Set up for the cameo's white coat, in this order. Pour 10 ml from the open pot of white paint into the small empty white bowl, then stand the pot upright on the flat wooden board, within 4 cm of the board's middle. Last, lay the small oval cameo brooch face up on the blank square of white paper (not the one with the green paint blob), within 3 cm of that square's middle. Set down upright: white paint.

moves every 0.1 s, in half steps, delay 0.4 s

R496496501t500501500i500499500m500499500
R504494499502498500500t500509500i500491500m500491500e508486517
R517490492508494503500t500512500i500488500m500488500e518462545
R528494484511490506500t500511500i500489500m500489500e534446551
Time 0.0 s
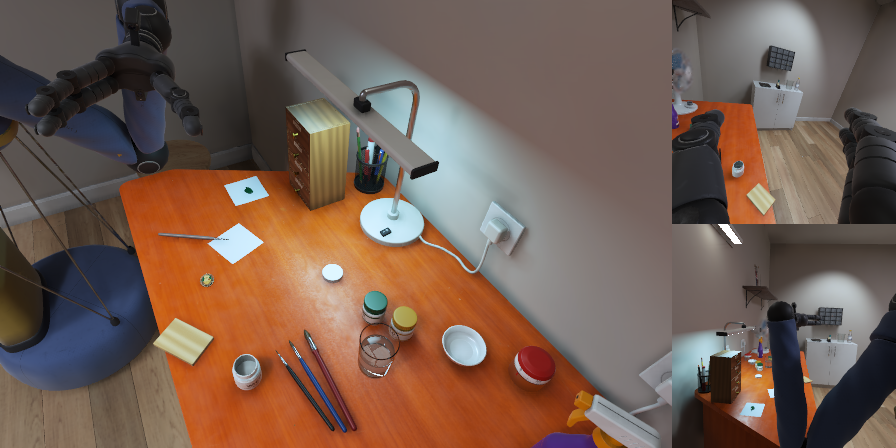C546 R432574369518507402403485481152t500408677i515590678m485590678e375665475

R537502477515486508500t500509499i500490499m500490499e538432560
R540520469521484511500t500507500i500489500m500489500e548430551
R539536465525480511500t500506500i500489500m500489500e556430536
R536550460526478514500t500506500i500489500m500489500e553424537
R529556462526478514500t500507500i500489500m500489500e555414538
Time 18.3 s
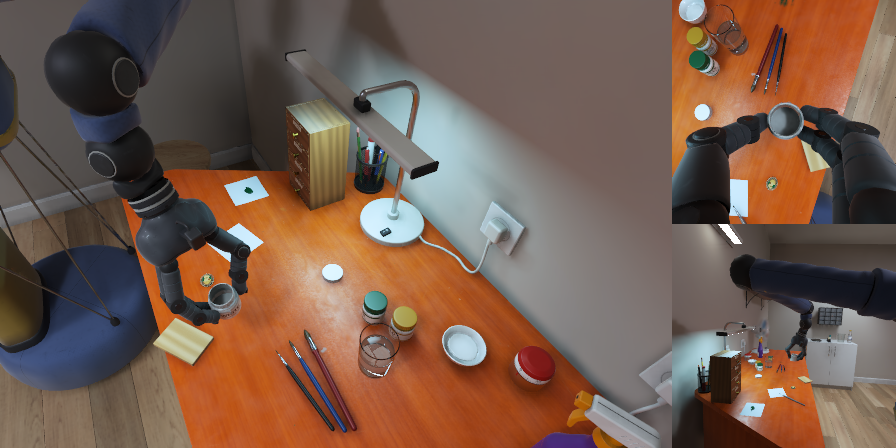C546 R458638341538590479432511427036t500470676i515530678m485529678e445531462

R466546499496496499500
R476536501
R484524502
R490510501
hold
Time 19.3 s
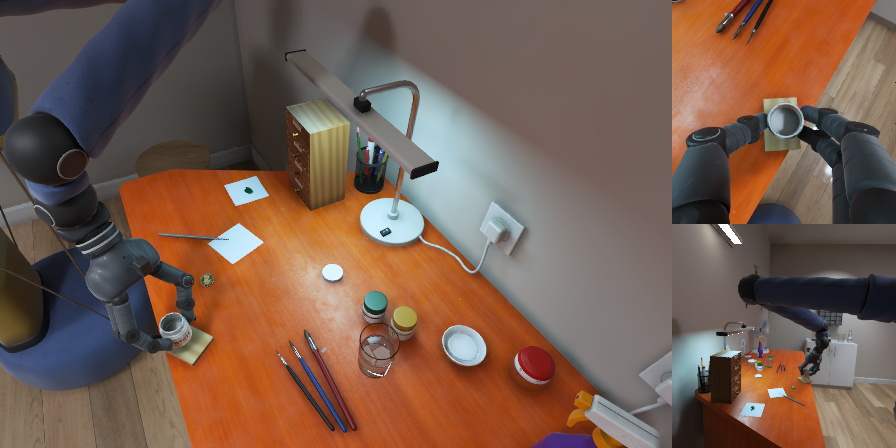C546 R435658339544586474448500415036t500470676i515530678m485529678e450541449

hold
R498498500500498500500
hold
hold
hold
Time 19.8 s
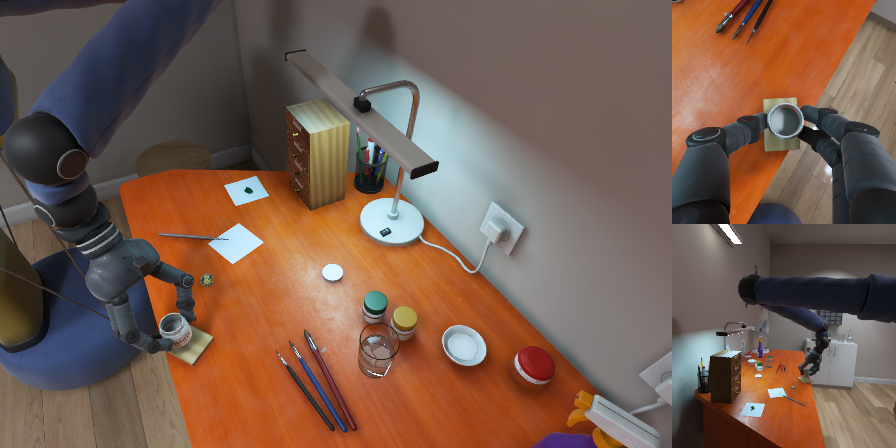C546 R435658339544586474448500415036t500470676i515530678m485529678e450541449

hold
hold
hold
hold
hold
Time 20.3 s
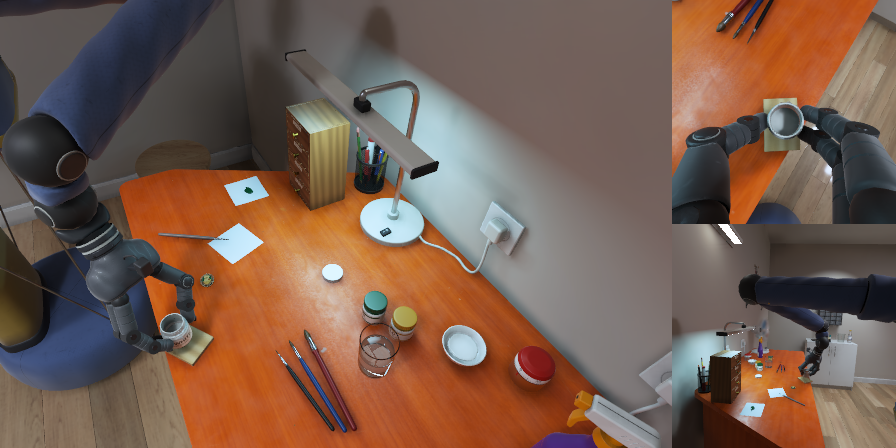C546 R435659339544586474449500414036t500470676i515530678m485529678e450541448

hold
hold
hold
hold
R498500502
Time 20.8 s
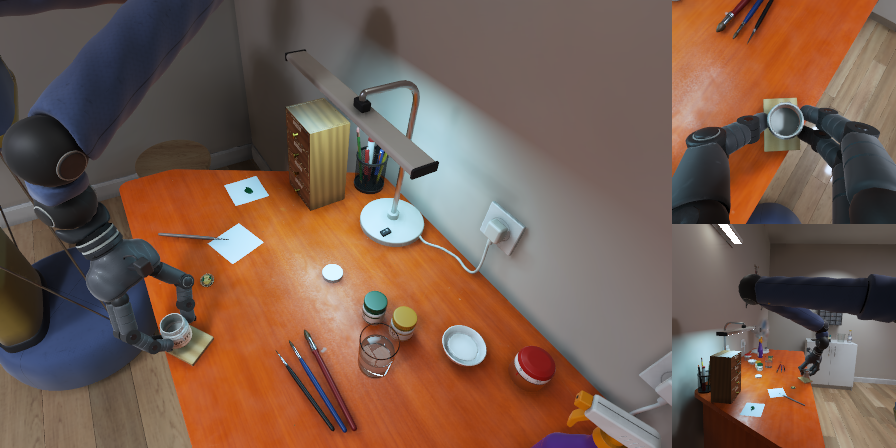C546 R435659339544586474449500414036t500470676i515530678m485529678e450541448

R498504502
R498506502
R498506502
R498506502
R498508502
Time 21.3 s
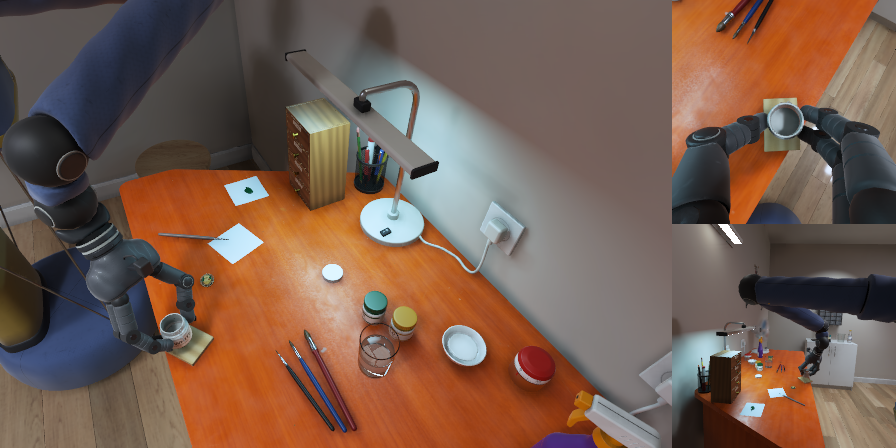C546 R435659339544586474449500414036t500470676i515530678m485529678e450541448

R498506502
R498506502
R496504501
R496504499
R498496500
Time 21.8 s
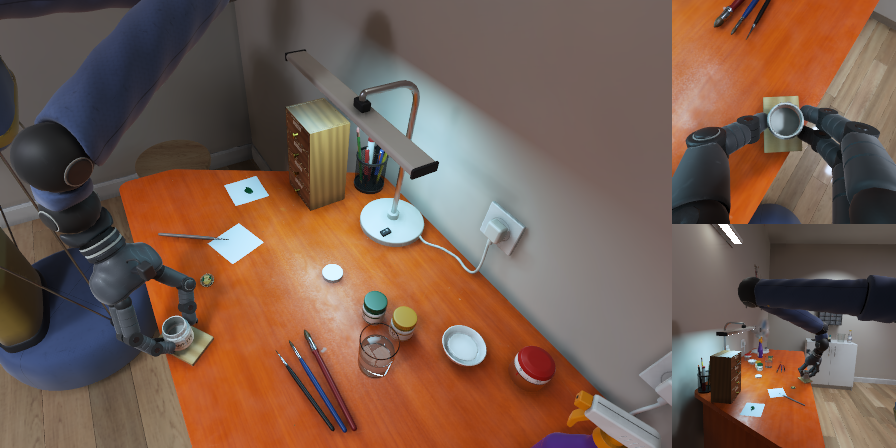C546 R436662340544586474449500414036t500470676i515530678m485529678e451544449

hold
hold
hold
hold
hold
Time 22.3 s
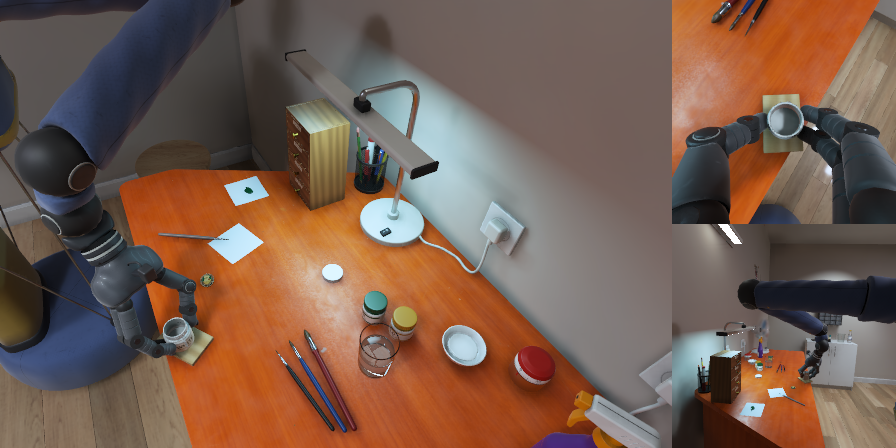C546 R435663340544586474449500414036t500470676i515530678m485528678e451546449

Rt500515496i500488497m500489497
Rt500507498i500494499m500495499
Rt500499500i500500501m500501500
Rt500498500i500502500m500502500
Rt500497500i500503500m500503500
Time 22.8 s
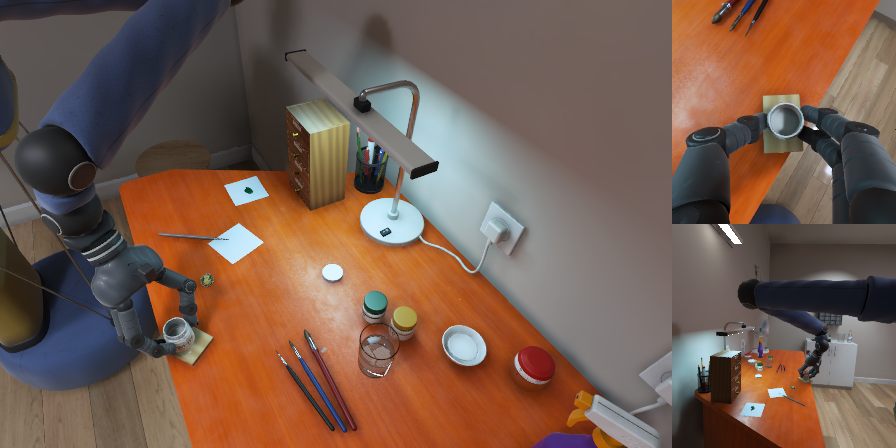C546 R435663340544586474449500414036t500470676i515530678m485528678e451546449

Rt500497500i500504499m500504500
Rt500494500i500506500m500506500
Ri500504500
hold
hold
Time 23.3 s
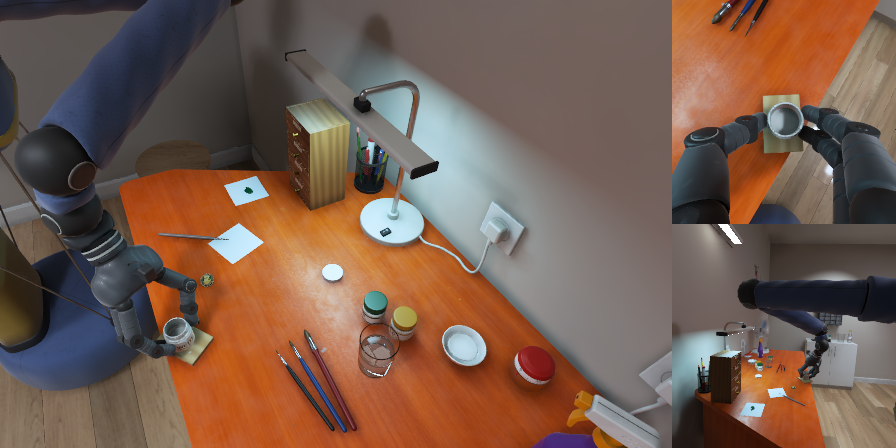C546 R435663340544586474449500414041t500468676i515531679m485530678e451546449

Rm500501500
R498490500
R496478499
R496478501
hold
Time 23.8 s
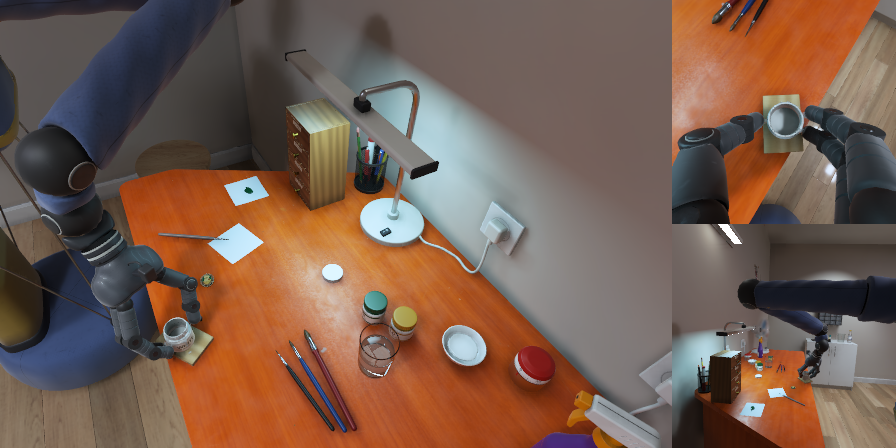C546 R435663340544586474449500414052t500462676i515536678m485536678e451546449

hold
hold
R498496500t500496501i500504501m500504501
Rt500483505i500518504m500517504
Rt500467505i500531504m500531504
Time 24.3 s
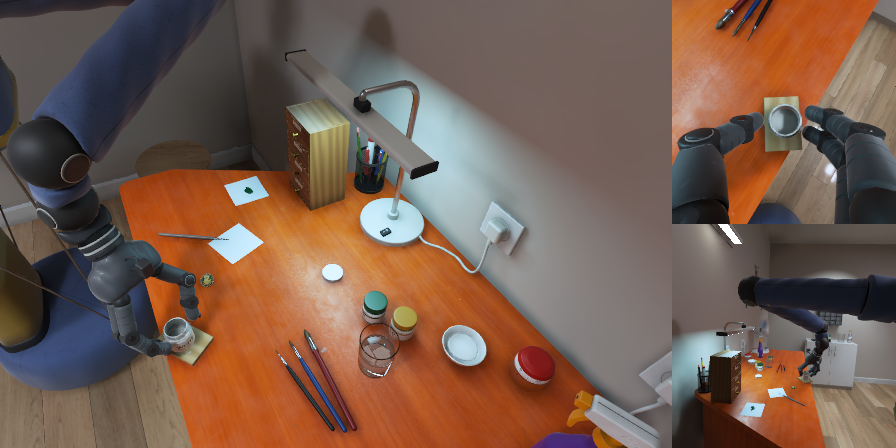C546 R435660340544586474449500414053t500462676i515536678m485537678e450543449

Rt500456501i500545500m500544500
Rt500465496i500534497
Rt500480496i500524495m500523496
Rt500488496i500511497m500511497
Ri500506498m500506498
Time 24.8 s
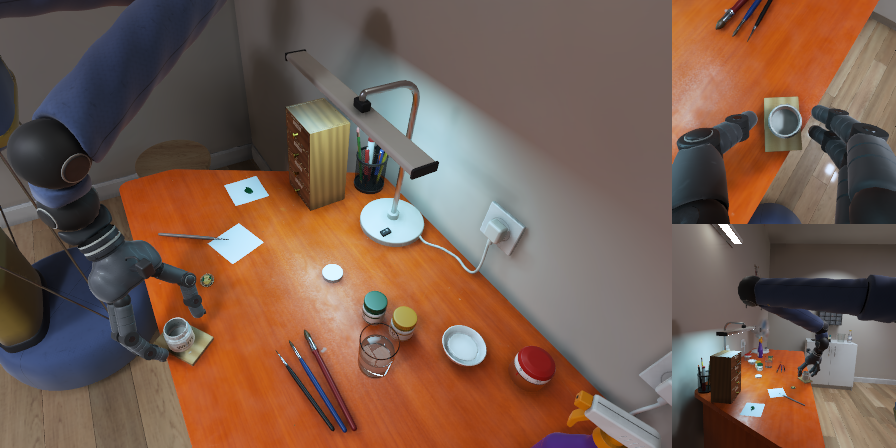C546 R435660340544586474449500414084t500446681i515552682m485552682e450543449

Rt500498499i500501499m500502499
R498486502t500510500i500491500m500492500
R498470502500502500500t500513500i500488500m500489500
R497456506502504502500t500511500i500489500m500489500
R497452510505504505500t500509499i500490499m500490499
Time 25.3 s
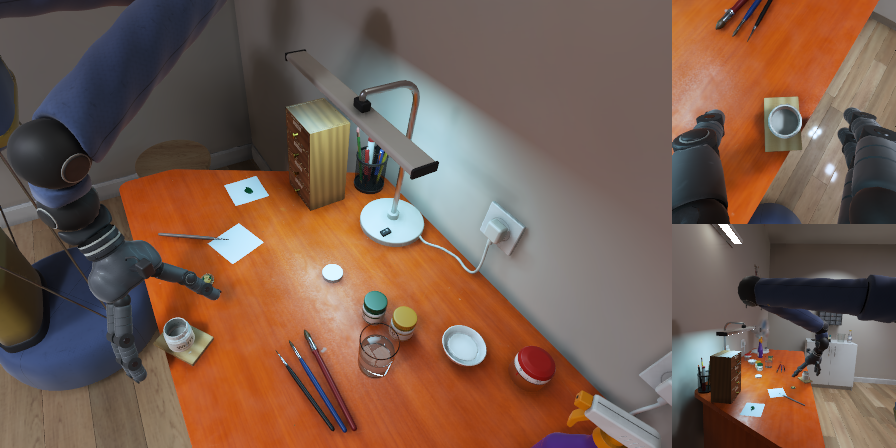C546 R435660340544586474449500414152t500407677i515590678m485589679e450543449

R500452512507506507500t500507499i500489499m500490499
R500454516509510511500t500506500i500489500m500490500
R503458525511512512500t500506500i500488500m500489500
R502464531511512512500t500507500i500487500m500488500
R503474535509510511500t500508500i500488500m500489500
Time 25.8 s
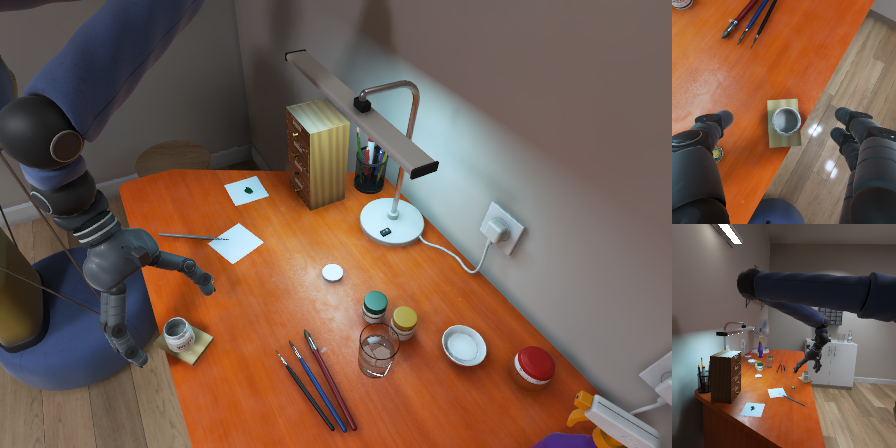C546 R435652341542587475447501415132t500421677i515576678m485576679e449535451

R503484541508510513500t500508500i500488500m500488500
R502494543510510513500t500508500i500488498m500488500
R502502543511510512500t500509500i500488494m500488497
R503510541511512512500t500509500i500488489m500488491e486500528
R503516541511512512500t500510499i500487484m500488485
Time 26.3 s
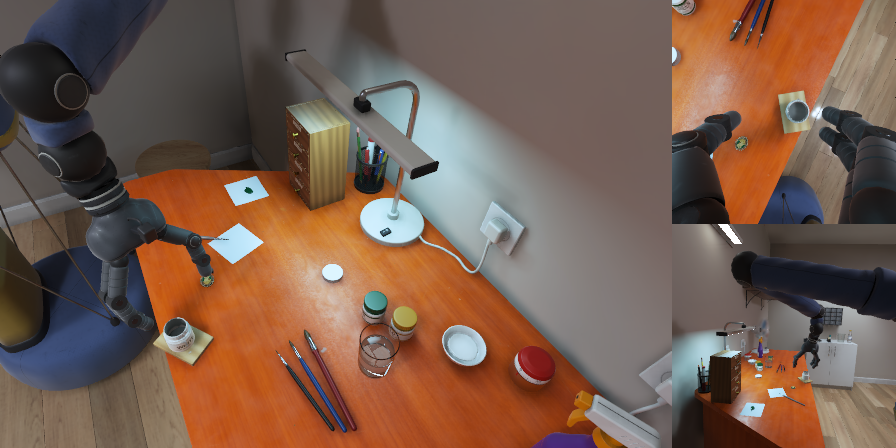C546 R436643348530593479439503421104t500432677i515558678m485559678e443526462

R503520539511510512500t500509500i500489488m500488485
R503524537511510512500t500511493i500490493m500489490
R502526533511510512500t500512488i500497498m500491496
R500530530511510512500t500512485i500495500m500498499
R502532529511510512500t500513488i500497500m500497500
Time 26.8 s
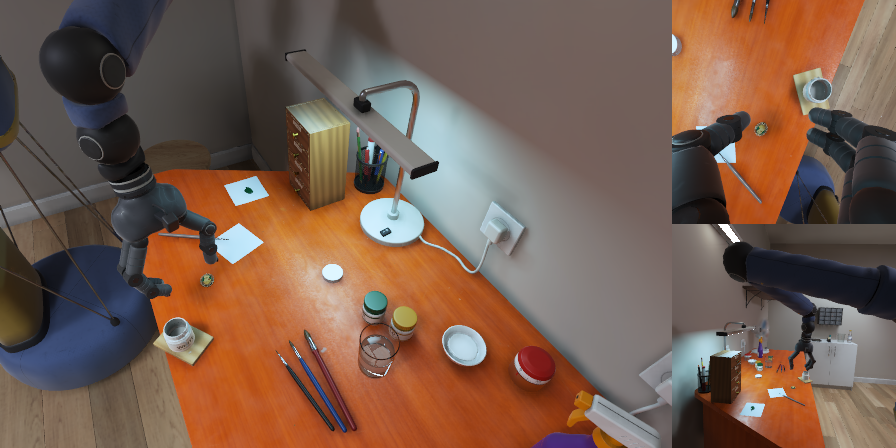C546 R437645359518597486430503429071t500445677i515538667m485540670e438525473

R502532527511510512500t500510493
R501534524509510509500t500508497
R499538520507508507500t500495504i500498499m500498499
R500536516t500498502i500496498m500495498
R499528510t500501499i500500499m500499500
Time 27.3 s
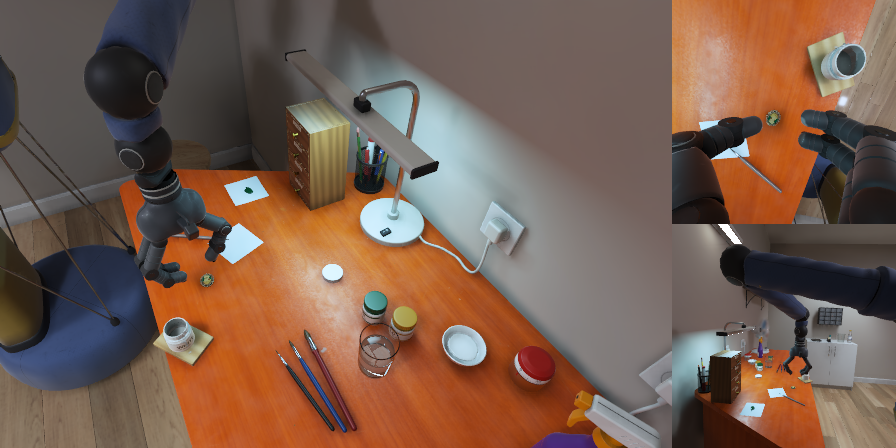C546 R438654368506600494423501436043t500464662i515528661m485529660e438529475

R499516508502500500500t500505497i500501500m500501500
R497506504i500502501m500502501
hold
hold
Rt500501500
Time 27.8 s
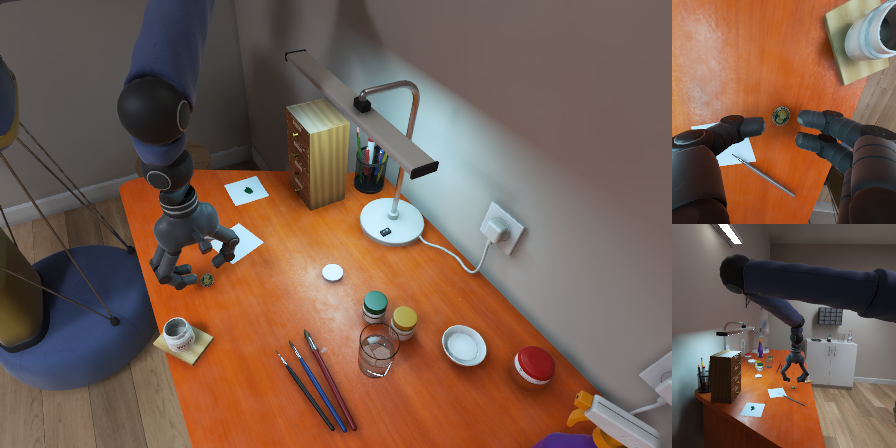C546 R439664373500600499420500440035t500467661i515525659m485525659e440535474

R498504502
R497516504
R497522504500498500500
R497522504
R497518504500498498500
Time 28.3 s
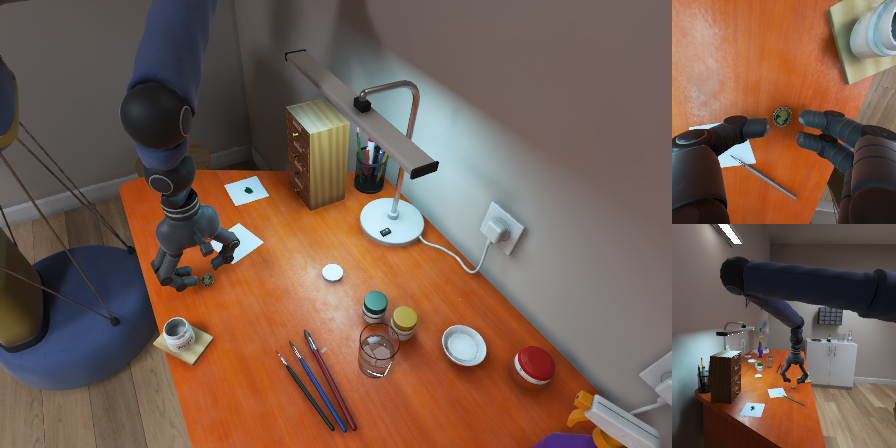C546 R439665374500600500420500440033t500471659i515527660m485527660e440536474

R498514502
R498512502
R498512500
R498508500
Ri500500501m500500501
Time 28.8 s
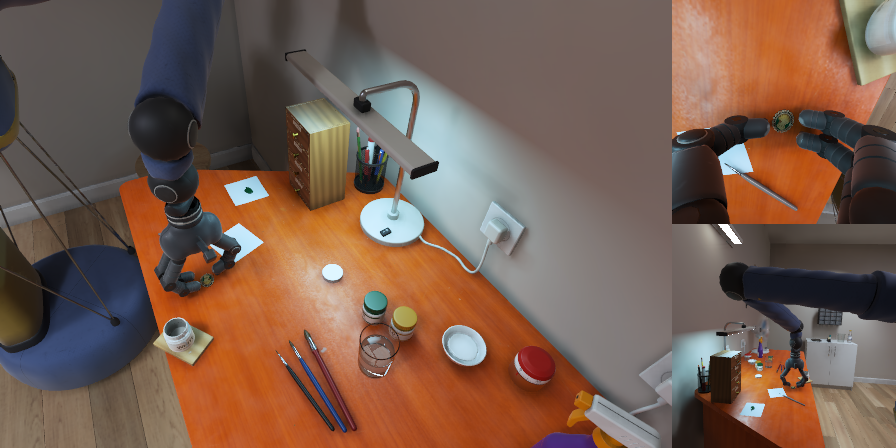C546 R439671375500600500420500439033t500472659i515527660m485527660e441540474

R500502502t500505500i500496501m500496501
hold
R500500502i500496501m500496501
Rt500503501i500496501m500496501
R498498502t500502500i500496500m500496500
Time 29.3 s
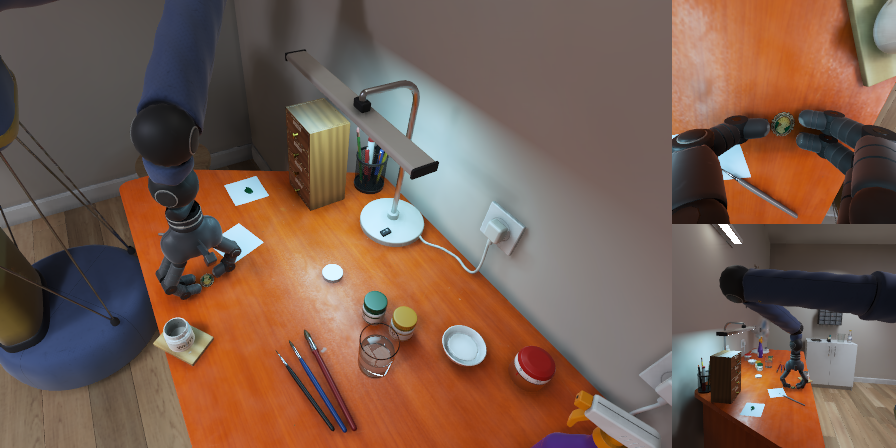C546 R439673374500600500421500439032t500472658i515526659m485526659e441543474

Rt500503500i500495500m500495500
Rt500503500i500495500m500495500
Rt500499500i500500501m500500501
Rt500501499i500499499m500499499
Rt500502498i500499499m500499499
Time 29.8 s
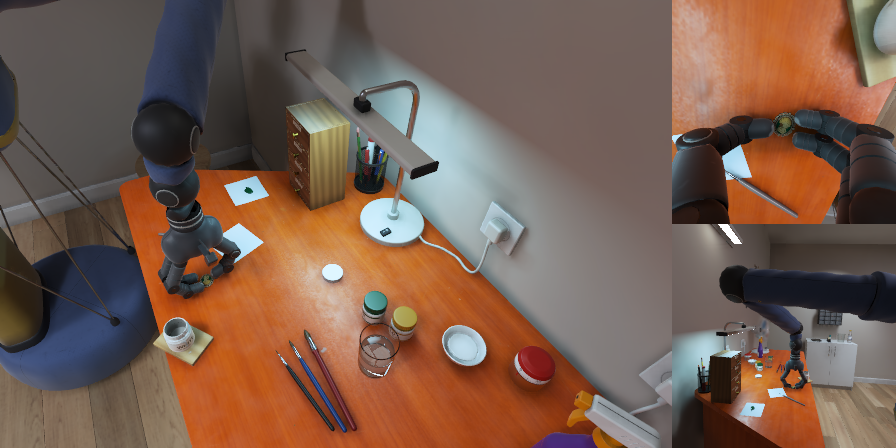C546 R439673375500600500421500439021t500477659i515521660m485521660e441542474

hold
Rt500503498i500497499m500497499
Rt500503499
hold
R498496500
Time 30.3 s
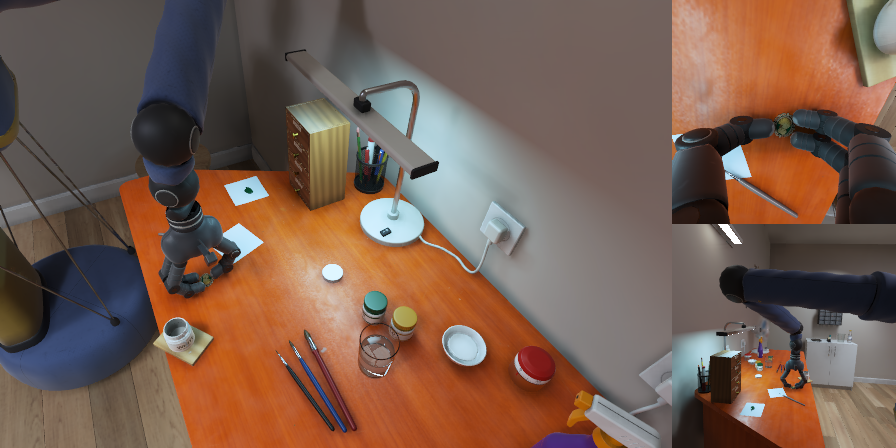C546 R439673374500600500421500439020t500477658i515519660m485519660e441542474

R498492500
R498486502
R499476504
R501468506498498500500
R504462515498492500500
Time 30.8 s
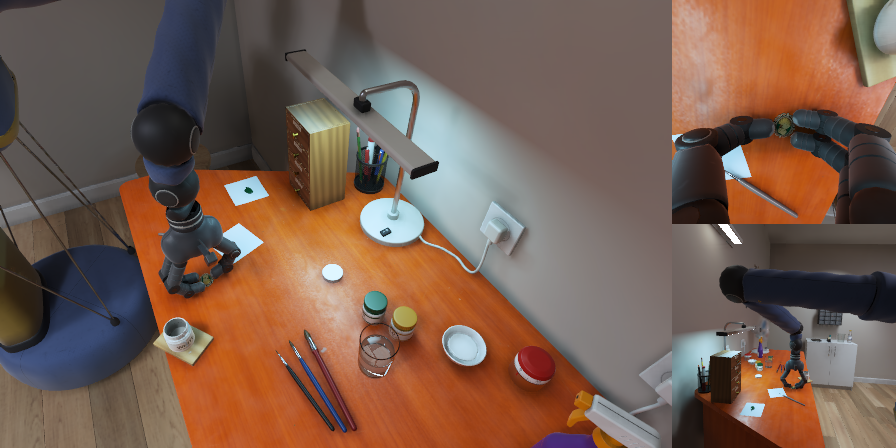C546 R439673374500600500421500439020t500477659i515519660m485519660e441542474

R509458525500486500500
R517460539500480500500
R525466556500476500500
R528484564500476500500
R530500565500476500500
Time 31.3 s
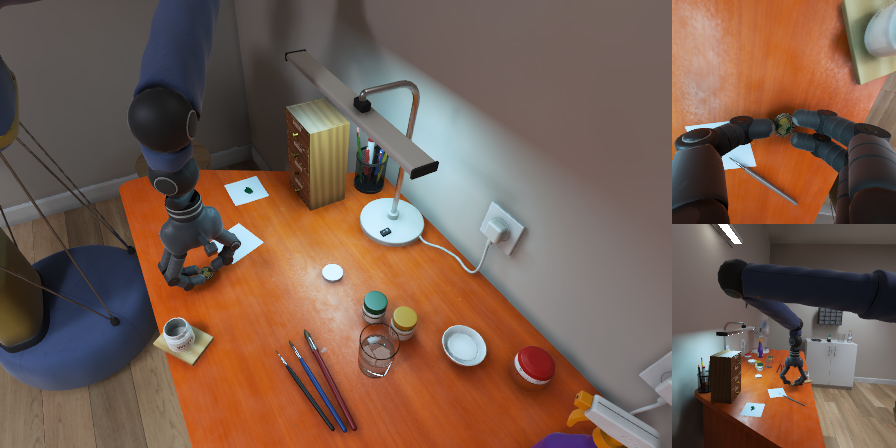C546 R440667376500600500422500437020t500477659i515519660m485519660e439538477

R525516554500478500500e477514537
R519526541500480500500e487520522
R511528526500486500500
R506524517500492498500
R501516510
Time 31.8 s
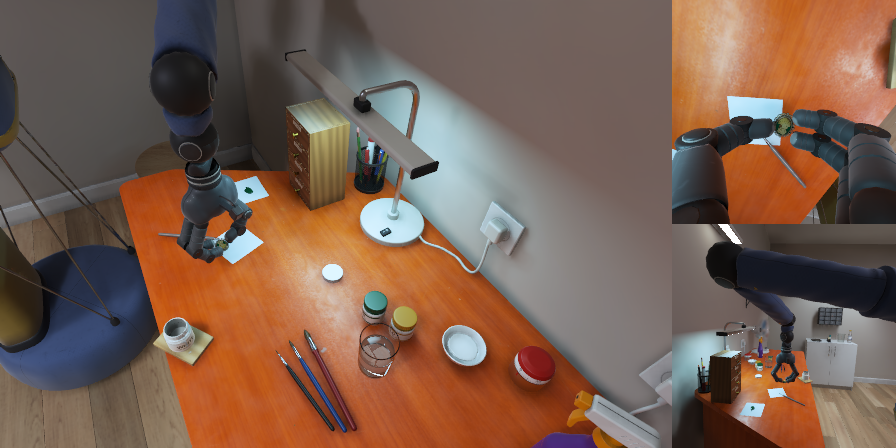C546 R446661389500600500435500424020t500477659i515519660m485519660e430534490

R499504504
hold
R498496500500500500500
hold
R498498502
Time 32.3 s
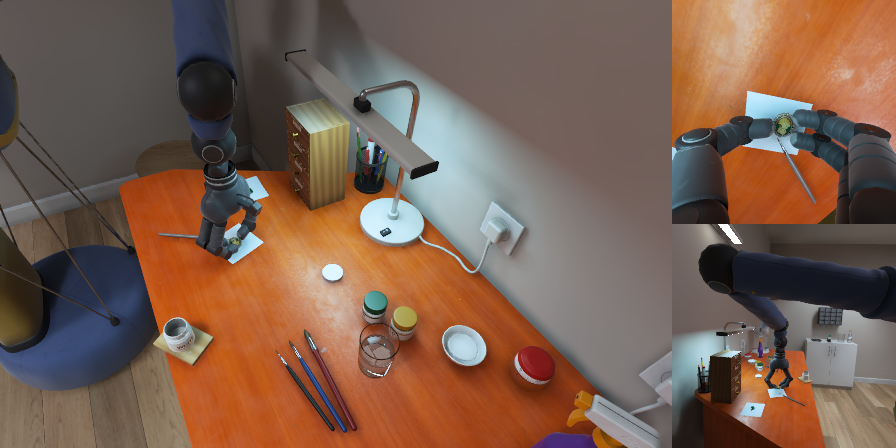C546 R450668397500600500446500416020t500477659i515519660m485519660e427539495

R499502504
R499506504
R499506504
R499506506
R499506506
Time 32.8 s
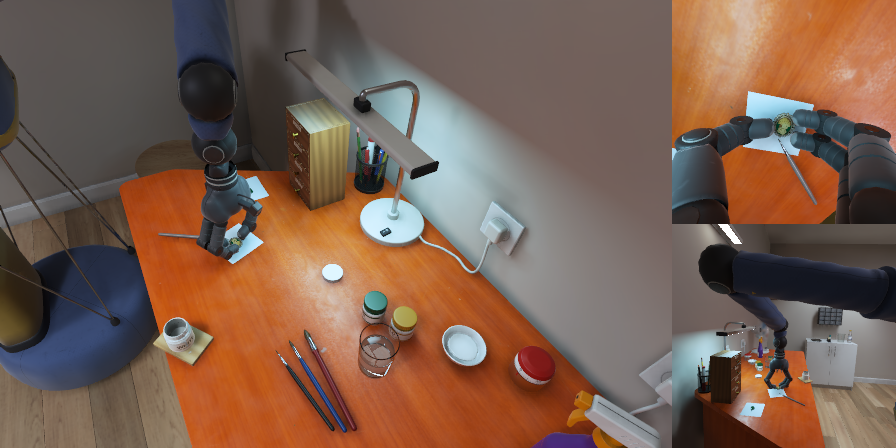C546 R451669397500600500446500416020t500477659i515519660m485519660e427539495

R499506504
R500506502
R498506502
R498504502
R498504502
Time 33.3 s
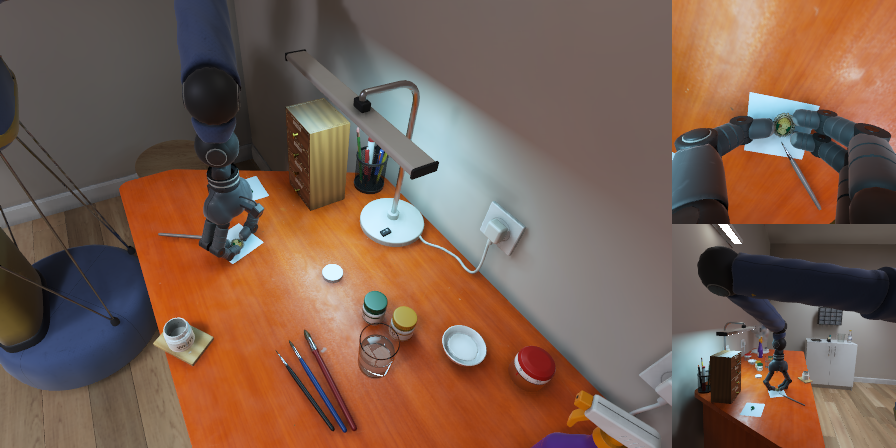C546 R451671398500600500446500416020t500477659i515519660m485519660e427541496

R498504500
R498496500
hold
hold
hold
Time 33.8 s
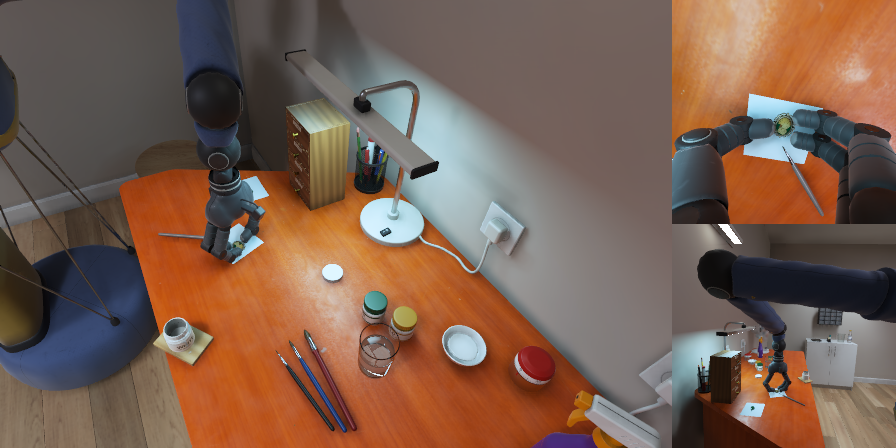C546 R451673399500600500446500416020t500477658i515519660m485519660e427542496

hold
hold
Ri500498499m500498499
R496494499t500500499i500501500m500501500
Rt500496500i500506500m500506500
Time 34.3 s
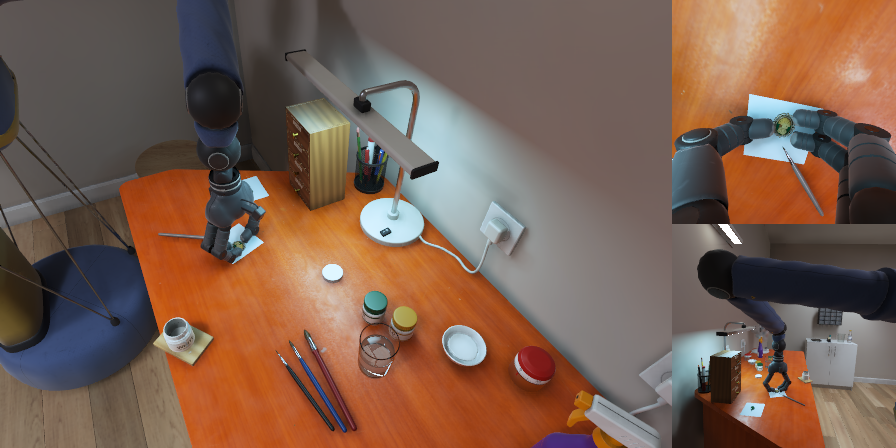C546 R451673399500600500446500416020t500477659i515519660m485519660e427542496

R498492502t500495500i500508500m500508500
R498480502t500495500
R498464500t500497500
R494452499499500494500
R490446501500500486500
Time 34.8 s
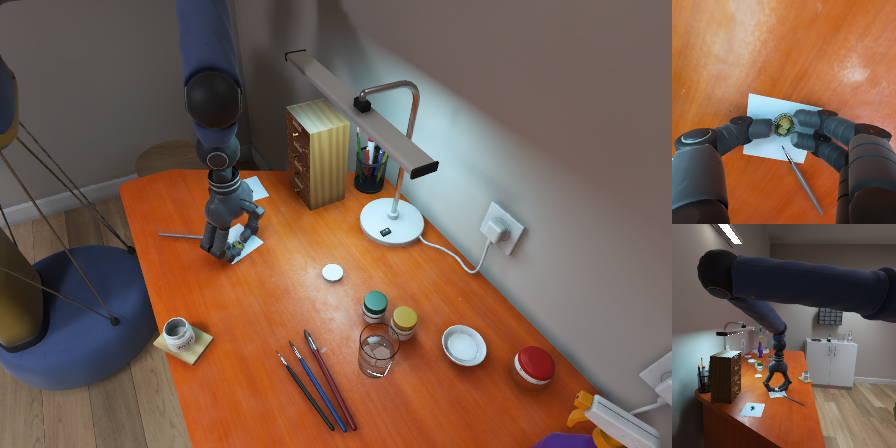C546 R451673398500600500446500416021t500477658i515520660m485520660e427542496

R484440502499500476500
R482438502498500469500
R482444502496500469500e475464519
R484452502498500473500e482470514
R486460500499500478500
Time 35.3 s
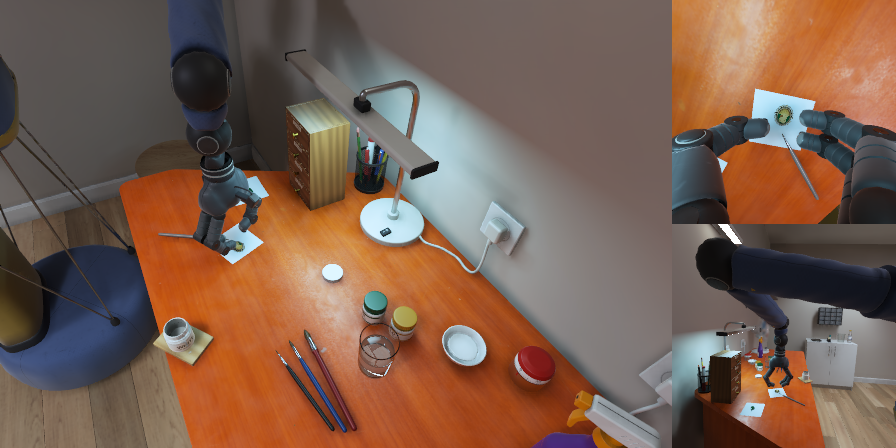C546 R451664399505600499446502416033t500472658i515527660m485527660e425536498

R490470501498500484500
R492484501499500492500
hold
hold
hold
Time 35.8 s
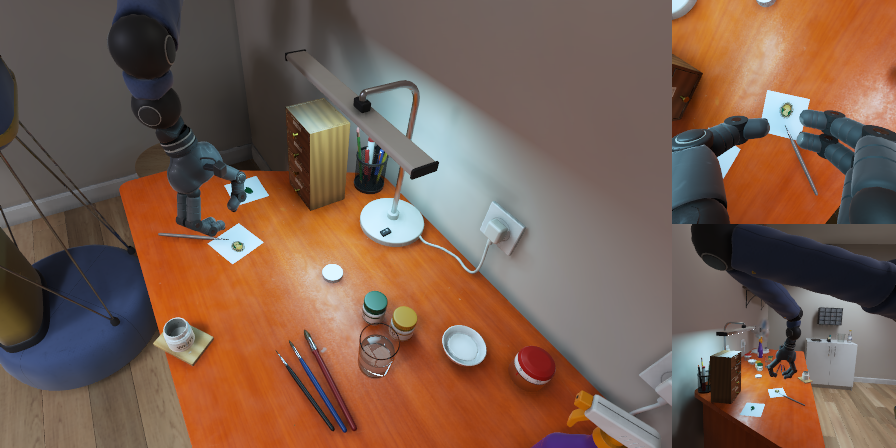C546 R447650399531595497448514415033t500472658i515527660m485527660e419526502

hold
hold
hold
hold
hold
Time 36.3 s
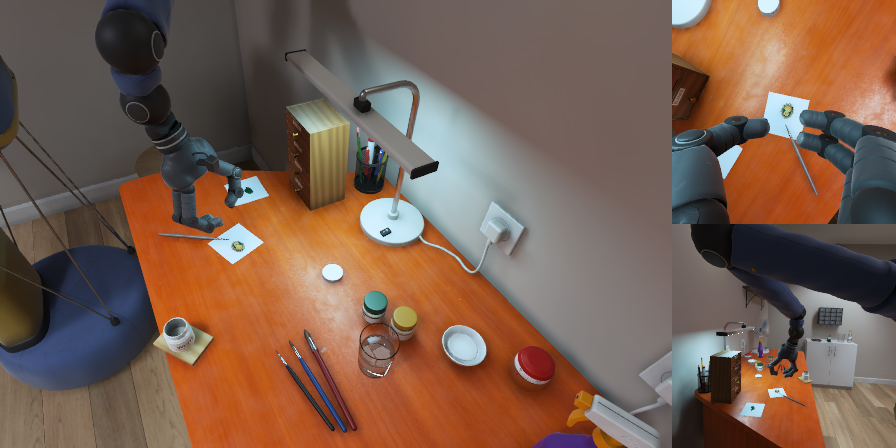C546 R447648399534594497449515415033t500472658i515527660m485527660e418525503

hold
hold
hold
hold
hold
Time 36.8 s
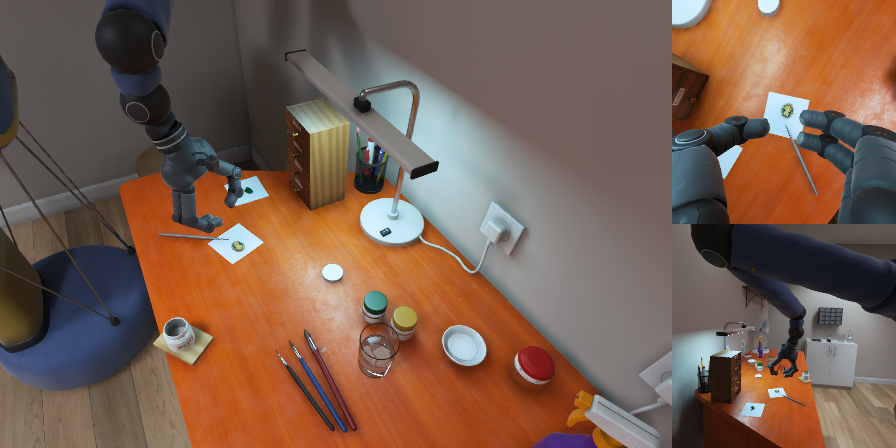C546 R447648399534594497449515415033t500472658i515527660m485527660e418525503

hold
hold
hold
hold
hold
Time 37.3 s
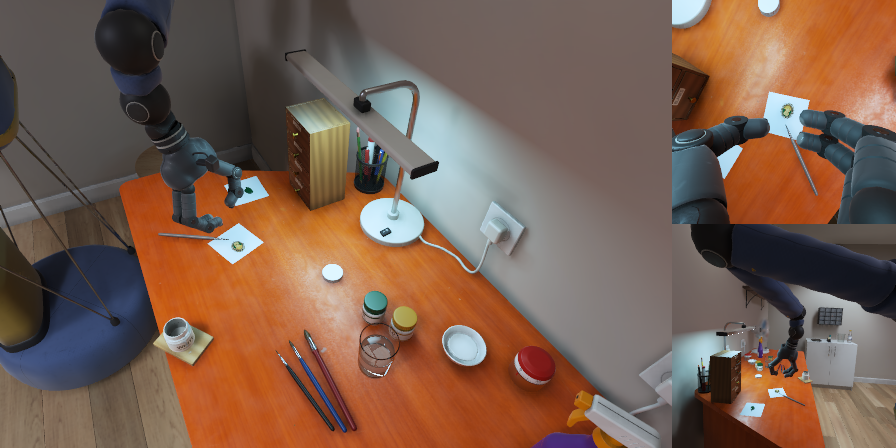C546 R447648399534594497449515415033t500472658i515527660m485527660e418525503

hold
hold
hold
hold
hold
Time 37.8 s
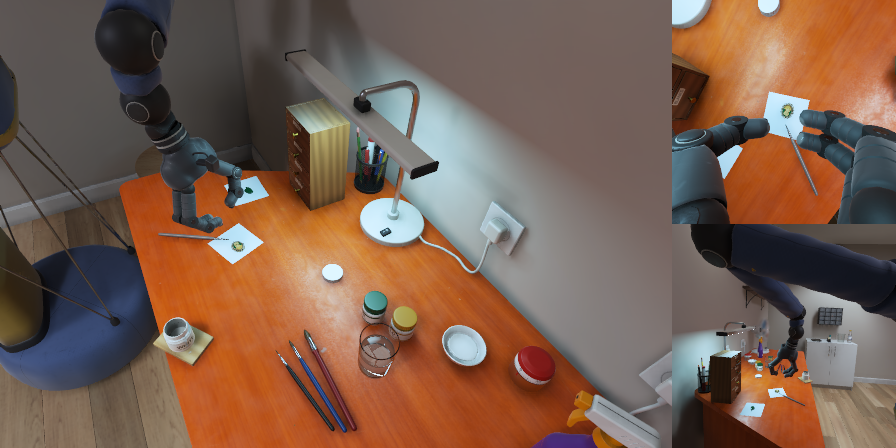C546 R447648399534594497449515415033t500472658i515527660m485527660e418525503

done
